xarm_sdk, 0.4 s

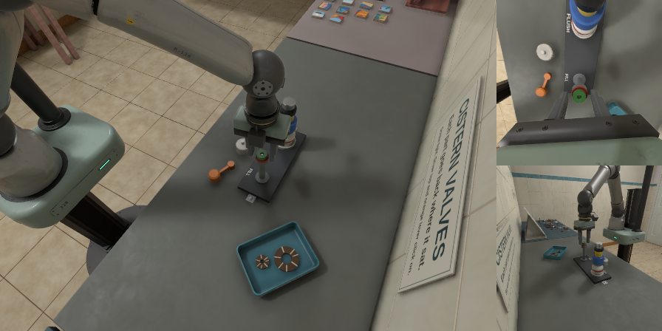R 537 299 132, 0 0 -100, 98 17 0, 43. Camera 712 -33 646, -30 46 -83, 87 49 -4
arm.set_servo_cartesian([537.0, 299.5, 132.5, -180.0, 0.0, 100.1])
arm.set_gripper_position(331)

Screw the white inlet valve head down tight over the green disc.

arm.set_servo_cartesian([535.7, 300.2, 147.4, -180.0, 0.1, 103.6])
arm.set_gripper_position(517)
